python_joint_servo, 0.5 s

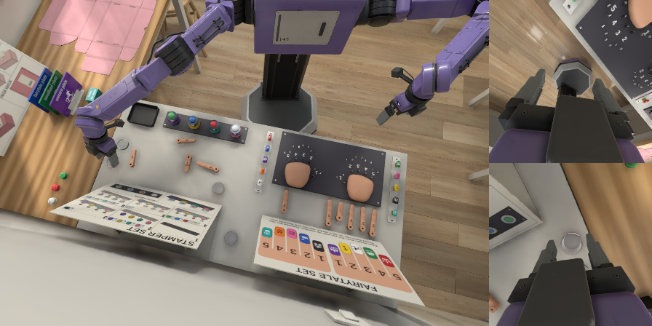R joints 107 26 -54 52 -131 62 117, 543 -706 44, 33 -17 -93, -44 -90 0, 60. L joints 155 72 37 124 74 108 -147, 400 308 165, 0 0 -100, 41 -91 0, 94. Torso joints 649. Base. Camera 826 -157 984, -29 -3 -96, -3 100 -3
right.servo_j([1.861, 0.448, -0.947, 0.902, -2.283, 1.076, 2.039])
right.gripper.move(0.060)
left.servo_j([2.700, 1.264, 0.637, 2.167, 1.292, 1.889, -2.574])
left.gripper.move(0.094)
torso.move(0.649)
base.move(0.000, 0.000, 0.000)

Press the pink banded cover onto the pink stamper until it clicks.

right.servo_j([1.823, 0.458, -0.926, 0.887, -2.255, 1.049, 2.039])
